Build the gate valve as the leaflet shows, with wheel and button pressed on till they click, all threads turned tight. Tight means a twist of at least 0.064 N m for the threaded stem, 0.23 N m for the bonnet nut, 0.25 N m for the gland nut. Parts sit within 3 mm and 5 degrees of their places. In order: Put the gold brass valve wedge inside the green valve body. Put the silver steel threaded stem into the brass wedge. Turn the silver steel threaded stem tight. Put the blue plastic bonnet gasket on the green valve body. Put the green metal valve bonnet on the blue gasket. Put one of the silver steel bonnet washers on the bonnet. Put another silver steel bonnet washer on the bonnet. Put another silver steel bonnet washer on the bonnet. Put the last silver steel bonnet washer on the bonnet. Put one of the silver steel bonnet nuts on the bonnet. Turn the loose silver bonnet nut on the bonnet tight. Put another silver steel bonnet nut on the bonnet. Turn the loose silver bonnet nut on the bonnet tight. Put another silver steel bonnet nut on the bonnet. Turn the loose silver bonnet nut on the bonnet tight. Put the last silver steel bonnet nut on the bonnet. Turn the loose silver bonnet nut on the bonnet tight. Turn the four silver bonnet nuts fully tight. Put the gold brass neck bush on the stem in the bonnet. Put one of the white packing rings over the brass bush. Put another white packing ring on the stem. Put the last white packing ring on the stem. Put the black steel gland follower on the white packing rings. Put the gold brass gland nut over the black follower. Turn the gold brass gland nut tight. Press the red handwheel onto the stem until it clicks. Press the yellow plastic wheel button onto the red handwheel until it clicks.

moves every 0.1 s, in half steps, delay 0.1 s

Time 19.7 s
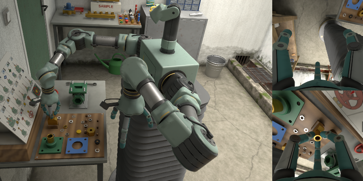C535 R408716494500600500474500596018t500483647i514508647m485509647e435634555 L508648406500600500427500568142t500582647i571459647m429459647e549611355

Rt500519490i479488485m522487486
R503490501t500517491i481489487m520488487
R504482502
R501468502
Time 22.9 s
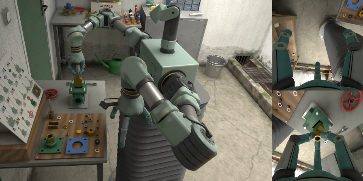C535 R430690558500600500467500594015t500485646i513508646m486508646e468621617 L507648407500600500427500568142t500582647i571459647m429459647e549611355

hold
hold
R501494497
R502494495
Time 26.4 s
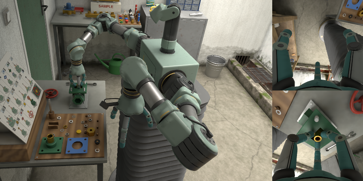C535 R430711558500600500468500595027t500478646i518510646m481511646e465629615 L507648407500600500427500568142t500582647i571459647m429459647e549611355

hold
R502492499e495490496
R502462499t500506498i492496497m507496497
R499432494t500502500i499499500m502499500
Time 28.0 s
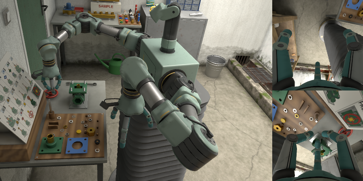C535 R403692515501600500468500595028t500478646i519511647m481511647e439619572 L508648406500600500427500568142t500582647i571459647m429459647e549611355

R490524487
R498512497
hold
hold
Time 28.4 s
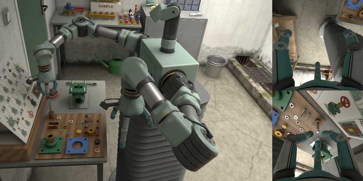C535 R401696512500600500467500594028t500478646i519511647m481511647e438621570 L508648406500600500427500568142t500582647i571459647m429459647e549611355

hold
hold
hold
R502498503
R503498505
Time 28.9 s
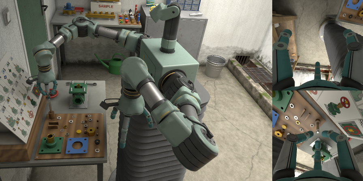C535 R401696512500600500467500594028t500478646i519511647m481511647e438621570 L508648406500600500427500568142t500582647i571459647m429459647e549611355

hold
R502498503
hold
hold
R503534501
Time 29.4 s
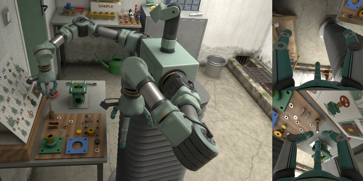C535 R401696512500600500467500594028t500478646i519511647m481511647e439621570 L508648406500600500427500568142t500582647i571459647m429459647e549611355

R503570501
R504598502
R502596503
R502572503
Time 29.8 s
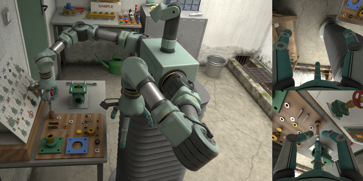C535 R401711512500600500467500594028t500478646i519511647m481511647e438630568 L508648406500600500427500568142t500582647i571459647m429459647e549611355

R501544502
R503516501
R503504501
hold
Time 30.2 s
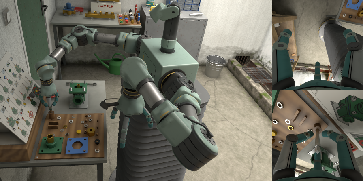C535 R401717512500600500467500594028t500478646i519511647m481511647e437633568 L508648406500600500427500568142t500582647i571459647m429459647e549611355

Rt500504500i496498500m504497500
Ri495497500m505497500
Rt500504500
Rt500505500i495497499m505497499
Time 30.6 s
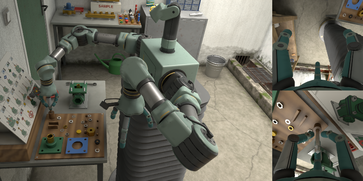C535 R401717512500600500467500594019t500482646i515509647m485509647e437633568 L508648406500600500427500568142t500582647i571459647m429459647e549611355

Ri495497500m505497500
Rt500504500m505497500
Rt500505500i496498500m504498500
Ri495497500m505497500
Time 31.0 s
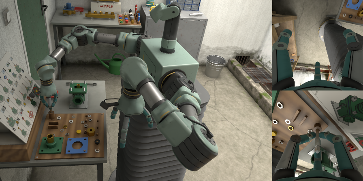C535 R401717512500600500467500594010t500486647i511506647m489506647e437633568 L508648406500600500427500568142t500582647i571459647m429459647e549611355

Rt500502499i496498498m504498498
Rt500507496i488493493m512493493
Rt500513492i481489487m519489486
Rt500516491i480489485m521488485
Ri480489486m520489486
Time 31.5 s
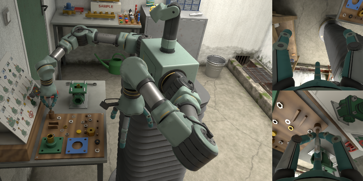C535 R401717512500600500467500594007t500487646i510505647m491505647e437633568 L508648406500600500427500568142t500582647i571459647m429459647e549611355

R503490501
R504480502
R502464503
R501450502
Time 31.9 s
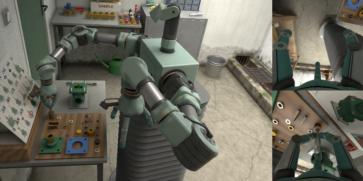C535 R401715512500600500467500594006t500488646i509505646m491505646e437632568 L508648406500600500427500568142t500582647i571459647m429459647e549611355

R503440501
R503438501
R503456501
hold
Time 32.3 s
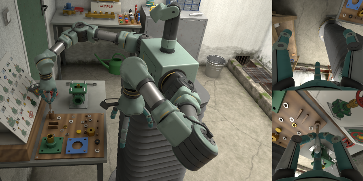C535 R401707512500600500467500594006t500488646i509505646m491505646e438627569 L508648406500600500427500568142t500582647i571459647m429459647e549611355

hold
hold
hold
R510490513500486500500
R516482525500472500500
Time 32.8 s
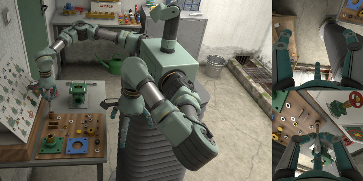C535 R401704512500600500467500594006t500488646i509505646m491505646e438626569 L507648406500600500427500568142t500582647i571459647m429459647e549611355

R523474537500460500500
R529470543500458500500
R532468549500456500500
R533466550500458500500
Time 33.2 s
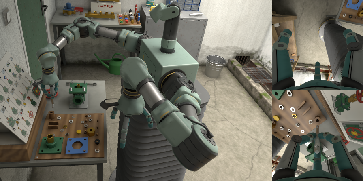C535 R405700518500600500446500584006t500488646i509505646m491505646e441621578 L508648406500600500427500568142t500582647i571459647m429459647e549611355

R533464550499458498500
R533464550499458498500
R533466550500458500500e527472544
R533466550500458500500
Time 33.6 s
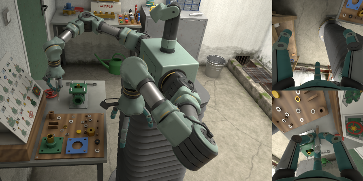C535 R410695527500600500425500567006t500488646i509505646m491505646e446617588 L508648406500600500427500568142t500582647i571459647m429459647e549611355

R535466549500458500500
R534464552502458499500
R533464550502458499500
R534466552500458500500i481490487m519488486
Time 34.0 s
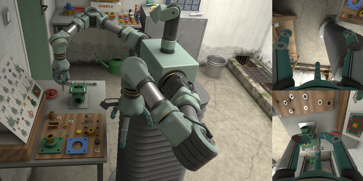C535 R415690535500600500412500548006t500488646i509505646m491505646e450614594 L508648407500600500427500568142t500582647i571459647m429459647e549611355

R535466549500456500500
R536468551500456500500
R534470552502458499500
R534474552502458499500
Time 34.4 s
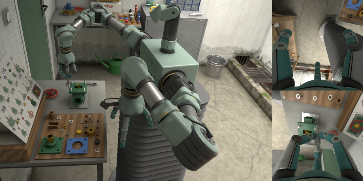C535 R422683545500600500402500519006t500488646i509505646m491505646e460611606 L508648407500600500427500568142t500582647i571459647m429459647e549611355

R533478550500458500500
R534486548500458500500
R528498542500458500500
R525510536502460499500
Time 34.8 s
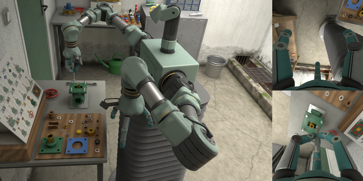C535 R427680554500600499400500493006t500488646i509505646m491505646e467612613 L508648407500600500427500568142t500582647i571459647m429459647e549611355

R517524527502470499500
R513534515
R508528507
hold
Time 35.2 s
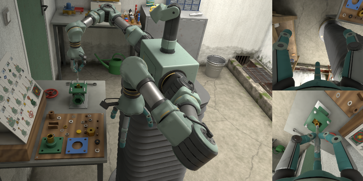C535 R430684559500600500403500477006t500488646i509505646m491505646e469614616 L508648407500600500427500568142t500582647i571459647m429459647e549611355

Ri482489487
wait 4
R502496499
hold
hold
R502496499500498500500
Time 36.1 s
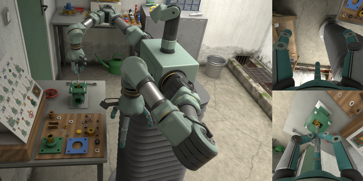C535 R430686559500600500403500477006t500488646i509505646m491505646e469615616 L507648407500600500427500568142t500582647i571459647m429459647e549611355

R504498500
R504502500498498501500
R504506500
R503510501
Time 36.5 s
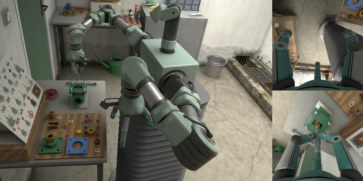C535 R430687559500600500403500476006t500488646i509505646m491505646e469615616 L507648407500600500427500568142t500582647i571459647m429459647e549611355

R503510501
R503512501
R502512499
R502512499
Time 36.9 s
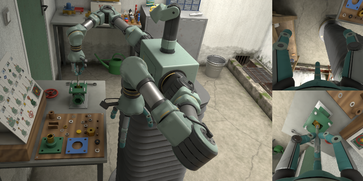C535 R430689559500600499403500476006t500488646i509505646m491505646e469617616 L507648407500600500427500568142t500582647i571459647m429459647e549611355

R502510499
R503510501
R503506501
R503502501
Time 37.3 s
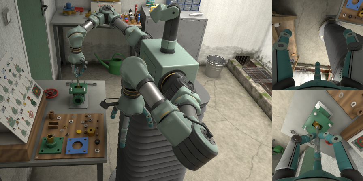C535 R430692558500600499403500476006t500488646i509505646m491505646e469618616 L507648407500600500427500568142t500582647i571459647m429459647e549611355

R503496501
hold
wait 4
R502498499500544500500t500518489i479488485m522487484
R502498499500588500500t500521487i475486481m526485480
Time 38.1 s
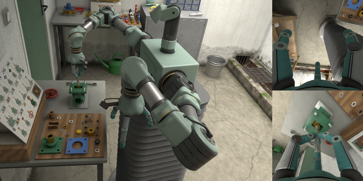C535 R430692559500600500402500481006t500488646i509505646m491505646e469618616 L508648407500600500427500568142t500582647i571459647m429459647e549611355

R503498501500622500500t500522486i474485480m526484479
R503498501500628500500
R503498501500630500500
R502498499500630500500e497504499
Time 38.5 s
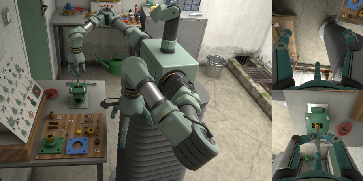C535 R430692559500600500416500555005t500488646i509505646m491505646e469620617 L508648407500600500427500568142t500582647i571459647m429459647e549611355

R502498499500630500500
R502498499500630500500
R502498499500630500500
R503498501500630500500
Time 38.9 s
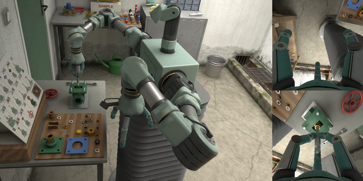C535 R430692558500600500471500596005t500488646i509505646m491505646e468621617 L508648407500600500427500568142t500582647i571459647m429459647e549611355

R503498501500630500500
R503498501500630500500
R502498499500630500500e497506499
R502498499500630500500
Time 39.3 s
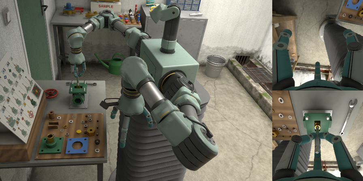C535 R430692559500600500549500587005t500489645i509505646m491505646e468624617 L508648407500600500427500568142t500582647i571459647m429459647e549611355

R502498499501630502500
R503498501501630502500
R503498501500630500500
R503498501500630500500
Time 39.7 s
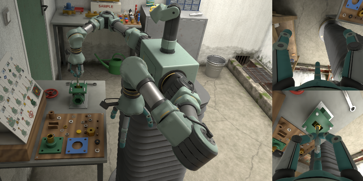C535 R430692558500600500597500525005t500489645i509505646m491505646e468625617 L507648407500600500427500568142t500582647i571459647m429459647e549611355

R500498500500630500500e497506499
R500498500500630500500
R501498502500630500500
R503498501500630500500
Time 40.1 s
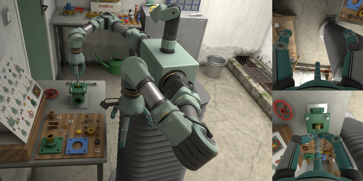C535 R430692558500600500580500440005t500489645i509505646m491505646e468627617 L508648407500600500427500568142t500582647i571459647m429459647e549611355

R503498501500630500500
R503498501500630500500e495508496
R503498501500630500500
R502498499500624500500
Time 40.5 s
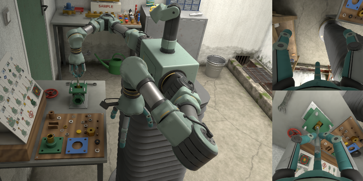C535 R430692559500600500512500401005t500489645i509505646m491505646e468629618 L507648407500600500427500568142t500582647i571459647m429459647e549611355

R502498499500586500500
R503498501500544500500
hold
hold
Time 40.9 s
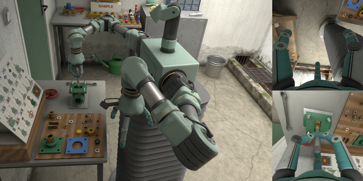C535 R430693558500600500474500403005t500489645i509505646m491505646e468630618 L508648407500600500427500568142t500582647i571459647m429459647e549611355

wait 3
Rt500511494i486492491m514491491
Rt500499500i499500500m501500500
Rt500498500i501501500m499501500
Rt500498500i502501500m498501500
Rt500497499i503502499m497502499
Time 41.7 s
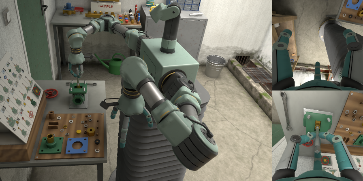C535 R430692558500600499474500403010t500486646i511506647m489506647e469630618 L508648407500600500427500568142t500582647i571459647m429459647e549611355

Rt500498500
Ri502501500
Rt500501500i502501500m497501500
R502496499500476500500t500500501
